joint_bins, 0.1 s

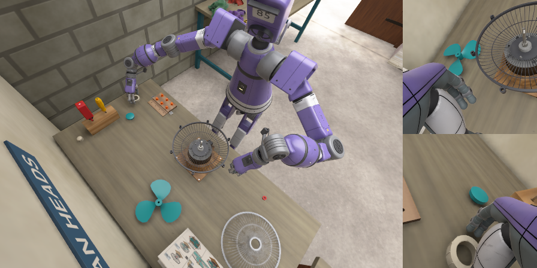R joints 45 58 -50 28 130 -60 -97, 387 -557 21, 0 1 -100, 81 58 0, 70, tips 15 4 124, 23 89 126, 6 90 125, -10 40 66. L joints 46 65 -22 120 77 -91 6, 379 277 285, -22 14 -97, -80 54 26, 46, tips 15 -16 124, 24 -77 126, 6 -77 126, -10 -40 66. Torso joints 523. Base. Camera 744 309 1040, -41 -30 -86, -70 71 8

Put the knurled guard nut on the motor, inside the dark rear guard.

129 127 128 125 127 127 127 186 128 128 128 128 128 128 128 128 128 128 128 128 128 128 128 128 128 128 128 122 128 128 128 128 128 128 128 128 128 128 128 128 128 128 128 128
